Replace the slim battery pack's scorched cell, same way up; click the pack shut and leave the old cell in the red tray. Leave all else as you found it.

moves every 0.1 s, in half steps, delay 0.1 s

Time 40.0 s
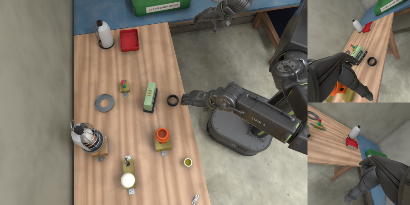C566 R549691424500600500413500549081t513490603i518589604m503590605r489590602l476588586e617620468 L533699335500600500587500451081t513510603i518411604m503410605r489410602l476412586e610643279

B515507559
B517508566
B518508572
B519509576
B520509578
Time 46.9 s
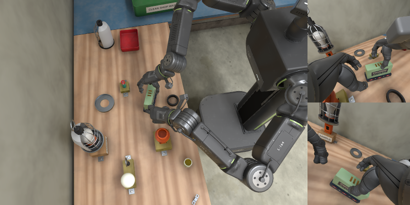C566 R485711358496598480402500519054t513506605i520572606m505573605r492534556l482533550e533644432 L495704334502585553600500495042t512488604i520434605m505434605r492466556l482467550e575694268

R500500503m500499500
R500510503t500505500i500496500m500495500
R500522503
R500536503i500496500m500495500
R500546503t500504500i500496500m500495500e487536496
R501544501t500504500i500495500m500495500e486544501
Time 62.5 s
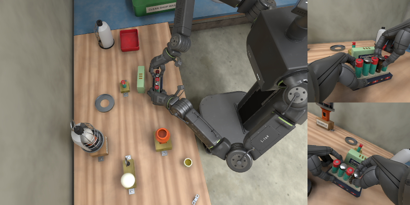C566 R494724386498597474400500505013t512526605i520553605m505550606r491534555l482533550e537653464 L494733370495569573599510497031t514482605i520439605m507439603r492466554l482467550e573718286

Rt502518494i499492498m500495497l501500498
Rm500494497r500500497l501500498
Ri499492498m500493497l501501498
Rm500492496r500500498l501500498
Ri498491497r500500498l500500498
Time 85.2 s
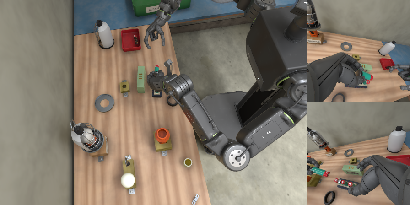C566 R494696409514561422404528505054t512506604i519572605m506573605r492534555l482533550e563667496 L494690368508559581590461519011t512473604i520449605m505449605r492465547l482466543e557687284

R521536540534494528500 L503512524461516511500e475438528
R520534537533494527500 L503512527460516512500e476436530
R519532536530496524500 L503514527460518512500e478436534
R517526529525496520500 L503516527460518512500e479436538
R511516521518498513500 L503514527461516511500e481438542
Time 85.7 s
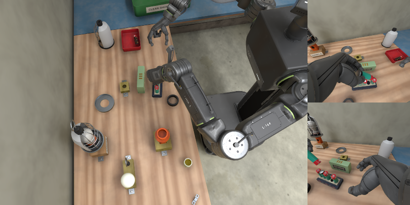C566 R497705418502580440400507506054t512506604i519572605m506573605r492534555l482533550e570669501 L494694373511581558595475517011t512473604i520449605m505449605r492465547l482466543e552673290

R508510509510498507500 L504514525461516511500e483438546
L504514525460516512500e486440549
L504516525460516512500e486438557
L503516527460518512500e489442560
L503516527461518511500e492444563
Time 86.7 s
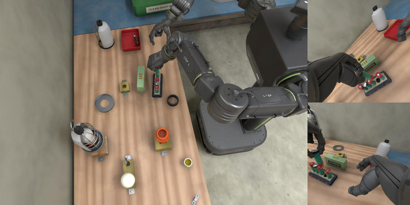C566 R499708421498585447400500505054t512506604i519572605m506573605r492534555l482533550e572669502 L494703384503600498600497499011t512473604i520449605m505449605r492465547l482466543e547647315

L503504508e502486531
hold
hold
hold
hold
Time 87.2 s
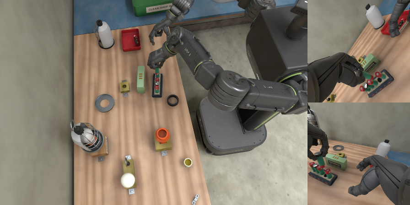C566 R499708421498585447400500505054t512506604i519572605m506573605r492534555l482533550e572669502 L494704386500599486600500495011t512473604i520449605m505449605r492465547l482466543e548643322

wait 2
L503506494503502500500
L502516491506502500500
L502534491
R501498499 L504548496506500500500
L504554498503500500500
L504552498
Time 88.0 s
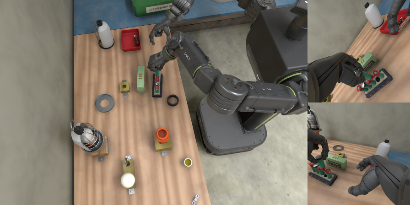C566 R499708421498585447400500505054t512506604i519572605m506573605r492534555l482533550e572669502 L494709385500599489600500494011t512473604i520449605m505449605r492465547l482466543e547646320

L503540497
L503528497
hold
L503506500
Le500498506
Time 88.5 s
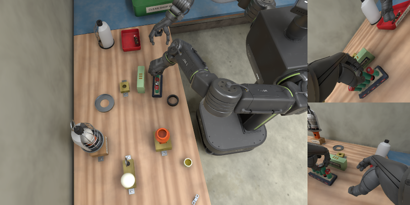C566 R498708421498585447400500505054t512506604i519572605m506573605r492534555l482533550e572669502 L494718385500599490600500494011t512473604i520449605m505449605r492465547l482466543e545651320

hold
hold
L503498497
Lt502488497i498508498m500506498r500499499l500499500
hold
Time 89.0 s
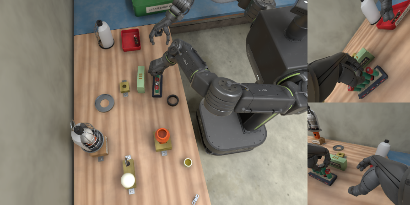C566 R498708421498585447400500505054t512506604i519572605m506573605r492534555l482533550e572669502 L494718385500599490600500494011t512473604i520449605m505449605r492465547l482466543e545650320

hold
hold
L501500499
L501504499
L501506499
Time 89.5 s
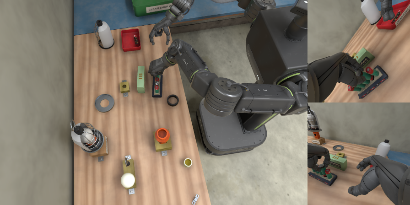C566 R498708421498585447400500505054t512506604i519572605m506573605r492534555l482533550e572669502 L494719385500599490600500494012t513473605i520449606m505449605r492464547l482465543e545650320

L501506499
L501504499
L503504497
hold
hold
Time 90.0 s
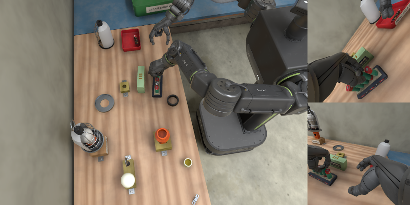C566 R498708421498585447400500505054t512506604i519572605m506573605r492534555l482533550e572669502 L494720385500599490600500494012t513473605i520449606m505449605r492464547l482465543e545651320

hold
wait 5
L503502497t500487496i499508497m500505498
L503506497
L503510497
L501512499
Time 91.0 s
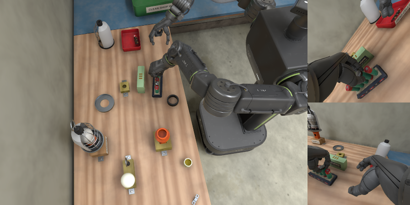C566 R498708421498585447400500505054t512506604i519572605m506573605r492534555l482533550e572669502 L494721384500599490600500494011t512473605i520450606m506449606r492464547l482465543e545652320

L503512500
L503512500
hold
hold
hold
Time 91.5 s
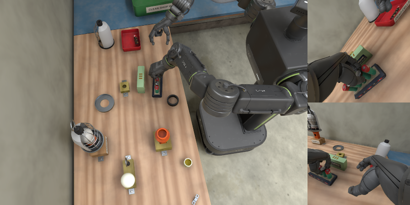C566 R498708421498585447400500505054t512506604i519572605m506573605r492534555l482533550e572669502 L494724385500599490600500494011t512473605i520450606m506449606r492464547l482465543e545653321

L503498497t502491497i499505498m500504498
L503496497t501497499i500502499m500501499
Lt500501500i500499500m500499500
L501494499i500499500
L501488499t500502500i500498500m500498500
R503498497501500501500 L501476499t500502500i500498500m500497500
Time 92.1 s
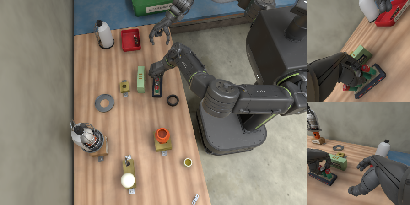C566 R498708421498585447400500505054t512506604i519572605m506573605r492534555l482533550e572669502 L494723385500599490600500494015t512475605i520448606m506448606r492464547l482465543e545653320

R498500490504500501500 L503454497t500505500i500494500m500495500r500501501l500500501e508472497
R490502478507500501500 L504438490504500498500t500507500i500492500m500493500r500502503l500501503
R476506457514500499500 L503434457514500499500t500505500r500501505l500501502
R463508437521498500500 L503444422525500499500r500501503l501501504
R447512412530498500500 L502456387537500498500r500500502l500500503e543498356
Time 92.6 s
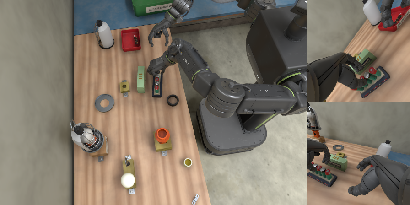C566 R497708419498587450400500505054t512506604i519572605m506573605r492534555l482533550e567668499 L495714383500600493600499494029t512482605i520441606m506441606r492466550l481466545e547648316

R438516396535498499500 L503464371542500498500r500500502
R433518389538498499500 L505470365545500498500
R433516389537498501500 L505472365545500498500r500500502l500500501
R441514398534498501500e413478363 L507472366545498498500r500500502e592538370
R450514412530498500500e434482373 L505474368542498498500r500500503l501501502
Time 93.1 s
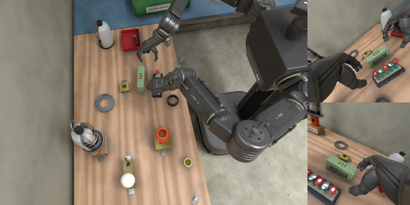C566 R483712398500596473400500503054t512506604i519572605m506573605r492534555l482533550e542664476 L495706357501597523600500494030t512482605i520439606m506439606r492466553l481466548e560651283

R464510438523500502500 L503474382540500498500r500500502
R477506460514500502500 L503480401534500498500
R488502481 L503484430524500500500
L503490455516500501500
L502494477
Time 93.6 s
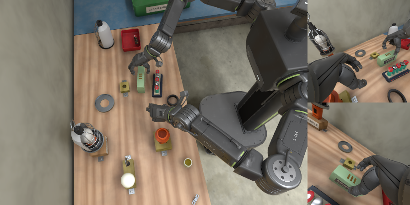C566 R475715385500599489400500502054t512506604i519572605m506573605r492534555l482533550e533661457 L495700333502587550600500495031t512482605i520439606m506439606r492466556l482467550e578659264

hold
L501498501
hold
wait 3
R502498504 L503500505
hold
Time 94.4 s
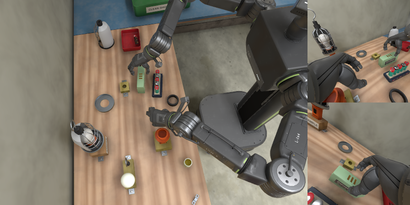C566 R474715384500599489400500502054t512506604i519572605m506573605r492534555l482533550e533661457 L495700330502585553600501495031t512482605i520439606m506439606r492466556l482467550e580661262

hold
hold
hold
R501510501t500505500i501495500m500495500
R500522503
R500538503500498500500t500505500i500495500m500495500
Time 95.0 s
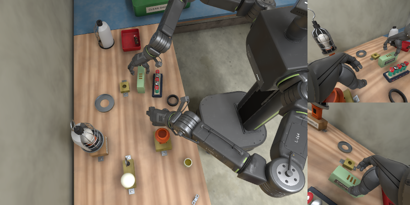C566 R474715385500599489400500502052t512507605i520571605m506572605r492534555l482533550e533661457 L495700330502585553600501495031t512482605i520439606m506439606r492466556l482467550e580661263

R500548503t500504500i500495500m500495500
R501546501t500504500i500495500m500495500
R501536501t500504500i500495500m500495500
R503522503t500504500i500495500m500495500
Rt500504500i500496500m500495500
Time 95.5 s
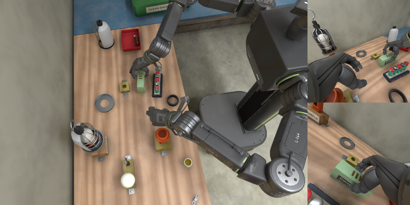C566 R474724385500599489400500501037t512514605i520563605m506563605r492534555l482533550e532666456 L495700331502585553600500495031t512482605i520439606m506439606r492466556l482467550e580661263

Rt500504500i500496500m500495500
Rt500499500i500501500m500497500
Rt501510498i499496499m500496498r500500499
Rt502521495i499492498m499492497r500500497l500500498
Rt503528491i499487497m499489495
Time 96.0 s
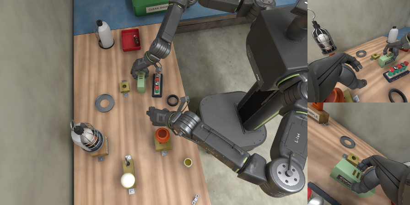C566 R474725385500599489400500501032t513515605i520560605m506559605r492534555l482533550e532667457 L495700330502585553600501495031t512482605i520439606m506439606r492466556l482467550e580661263

R503498500t502526492m499488496l501500498
Rt502526492i498486497m500487496r500500498l501500498
Ri498486496m500487495r500500498
Rr500500498l500500498
hold
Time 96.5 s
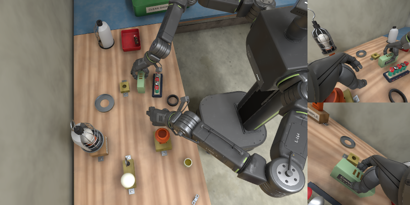C566 R474725385500599489400500501029t513518604i520559605m506559605r492534551l483533547e532667456 L495700330502585553600501495031t512482605i520439606m506439606r492466556l482467550e580661263

Rr500500498l500500498
R501496501
R501488501
R501476501t502527491r500501498l500501499
R501456501
R501434501
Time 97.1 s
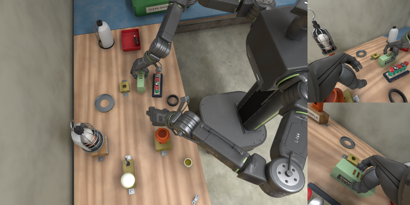C566 R474724385500599489400500501029t513518604i520558605m506558605r492534549l482533544e532666457 L495700330502585553600501495031t512482605i520439606m506439606r492466556l482467550e580661263

R506410500
R515398498
R548418489500502500500r499501499l500501499e511440499
R578450482500504500500e515428495
R592482478e516428491
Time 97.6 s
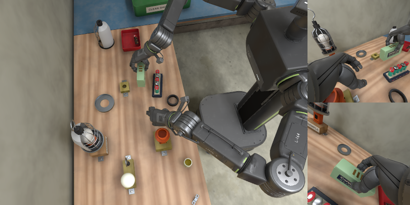C566 R477707384500599489400500501028t512518604i520558605m506559605r492535548l482534543e534657458 L495700331502585553600500495031t512482605i520439606m506439606r492466556l482467550e580661263

R588500480501504499500e515438486 L501498501
R566506486501504499500e511456485
R545506492
R524504497
hold
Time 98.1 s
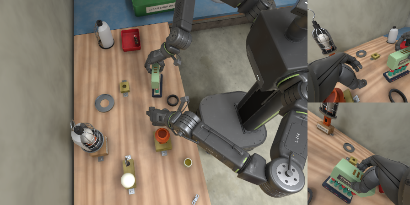C566 R493705380499599490400499505028t512518604i520558605m506559605r491535547l482535543e537645456 L495700330502585553600500494031t512482605i520439606m506439606r492466556l482467550e579661263

R504500501
hold
hold
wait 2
R501506501497502500500
R500518500494502500500
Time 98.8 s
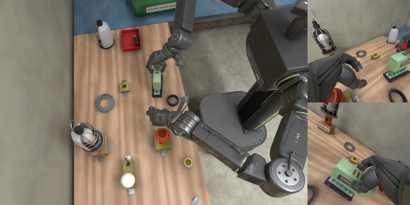C566 R494705380500599490400500505028t512518604i520558605m506559605r491535547l482535543e537644456 L495700331502585553600501495031t512482605i520439606m506439606r492466556l482467550e580661263

R500536500
R501548501
R501552501
R501546501
R501536501
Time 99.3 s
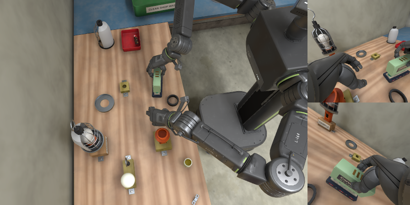C566 R494714380499599487400500505028t512518604i520558605m506559605r491535547l482535543e535649456 L495700331502585553600501495031t512482605i520439606m506439606r492466556l482467550e580661263

R503524503
R503514503 L503498503
hold
hold
hold
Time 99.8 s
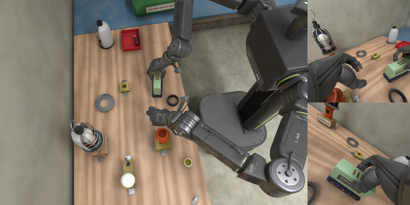C566 R494719380499599487400500505028t512518604i520558605m506559605r491535547l482535543e534652455 L495700331502585553600501495031t512482605i520439606m506439606r492466556l482467550e580661263

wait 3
R500500503501502501500
R500504503
R500506503
R501508501
R501508501
R501508501
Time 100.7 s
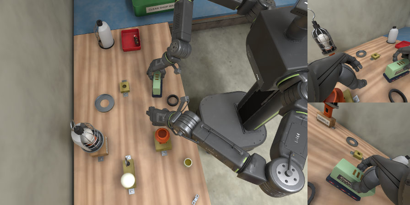C566 R493720380499599488400500506028t512518604i520558605m506559605r491535547l482535543e534652455 L495700331502585553600501495031t512482605i520439606m506439606r492466556l482467550e580661263

R501506501
hold
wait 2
R501502501t504529490i499486496m499486495r500501500
R501506501t504530490i499485496
R501510501t504531489
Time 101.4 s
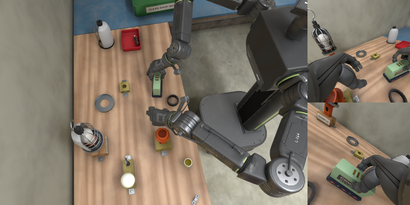C566 R493722380499599488400500506028t512518604i520558605m506559605r491535547l482535543e534653454 L495700331502585553600501495031t512482605i520439606m506439606r492466556l482467550e580661263

R501512501
R501518501
R501522501
R501524501
R501526501
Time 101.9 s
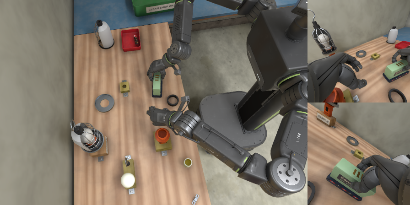C566 R494722380498599488400499506028t513518604i521558605m506559605r491536547l482535543e533654454 L496700331502585553600501495031t512482605i520439606m506439606r492466556l482467550e579661263

hold
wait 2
R501518501t503532488i497485495m499485494
R501520501
R501522501
R501524501
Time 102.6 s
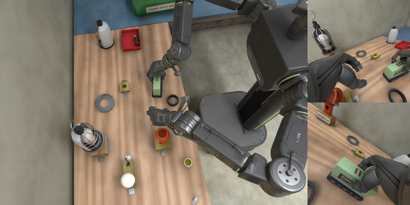C566 R493724380498599488400499506028t513518604i520558605m505558604r491536547l482535543e533655454 L496700331502585553600501495031t512482605i520439606m506439606r492466556l482467550e579661263

R501526501
hold
hold
hold
R501518501
R501512501
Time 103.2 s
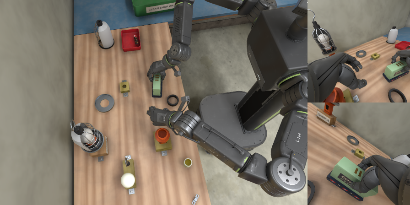C566 R493724380498599488400498506028t513517604i520558605m505558604r492536547l482535543e533655454 L496700331502585553600501495031t512482605i520439606m506439606r492466556l482467550e579661263

R501502501
R503494503
R503488503
R503486503
R504486501 L504498501500500500500
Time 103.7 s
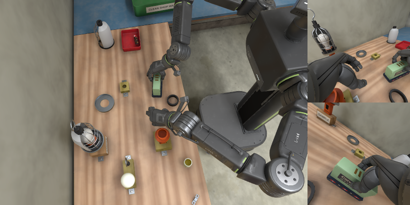C566 R493724380499599488400500506028t512517604i520558605m505558604r491536547l482535543e533655454 L495700331503585553600500495031t512482605i520439606m506439606r492466556l482467550e579661263

hold
hold
hold
hold
R500488497
R497480489500500503500 L503498503
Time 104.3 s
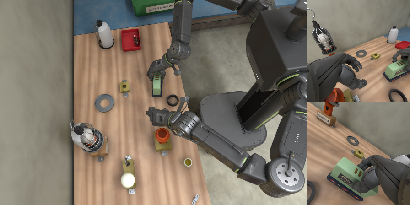C566 R493723380499599488400500506028t512517604i520558605m505558604r491536547l482535543e534654454 L495700330503585553600500495031t512482605i520439606m506439606r492466556l482467550e580661263

R488480465500506503500e492486458
R478488440500512503500
R467492420501516501500
R465496413500516500500
R471504428499514501500
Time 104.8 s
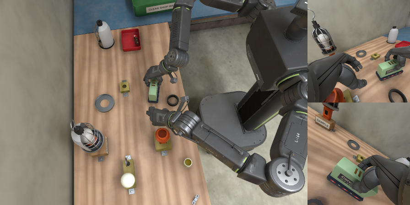C566 R489720369497599489401499513028t512517604i520558605m505558604r491536547l482535543e531652444 L495700331503585553600500495031t512482605i520439606m506439606r492466556l482467550e580661263

R482514451499510501500
R492520476
R498516493
R500510500
hold
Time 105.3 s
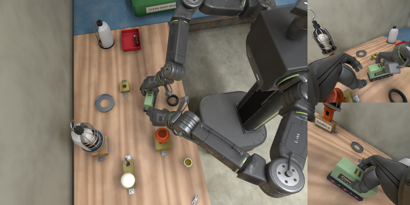C566 R485724360496599489402498519028t512517604i520558605m505558604r491536547l482535543e530656431 L495700330503585553600500495031t512482605i520439606m506439606r492466556l482467550e580661263

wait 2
Rt502517496i499492498m500492498
Rt500499500i500499500m500499500
R503496503i500501500m500501500
Rt500499500i500502500m500502500
Rt500499500i500502500m500502500
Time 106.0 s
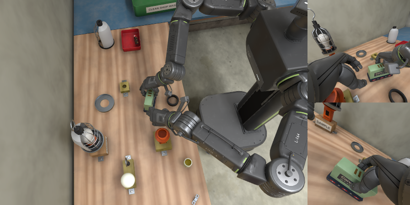C566 R485724360496599489402498519032t512515605i520559605m505559605r491536547l482535543e530657431 L495700330503585553600500495031t512482605i520439606m506439606r492466556l482467550e580661263

Rt500498500i500503500m500502500
R501490501t500493499i500508500m500508500r500498502l500500502
R501480501t500492500i500510500m500509500r500497503l500499503
R503458503t500495500i500507500r500499505l500498505
R506436508m500504500r500500503
R520418523r500500502l500500503e520432520
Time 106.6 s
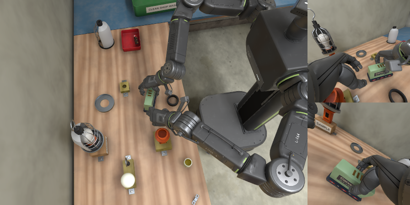C566 R485721360496599489402498519050t512507604i520570605m505569605r492534550l482534546e530655431 L495700330503585553600500495031t512482605i520439606m506439606r492466556l482467550e580661263

R535412539r500500502l501500501e534402531
R545422551l501500501e536410541
R545438551r500500502l501500501e536426543
R536458541r500500502l500500501e529448531
R526472528l500500501e522462517
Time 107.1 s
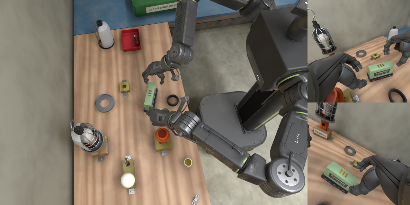C566 R492704368495599489402498519051t512507604i520570605m505571605r492534554l482533549e536638439 L496700330503585553600500495031t512482605i520439606m506439606r492466556l482467550e580661263

Re512480508
R507494507r500500501
hold
hold
hold
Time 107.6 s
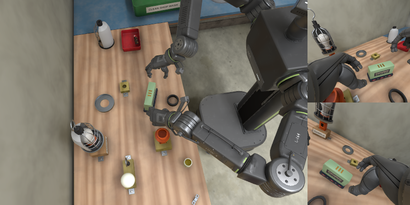C566 R495700371496599489402498519051t512507604i520570605m505571605r492534555l482533550e539633441 L495700330503585553600500495031t512482605i520439606m506439606r492466556l482467550e579661263

hold
hold
hold
hold
hold
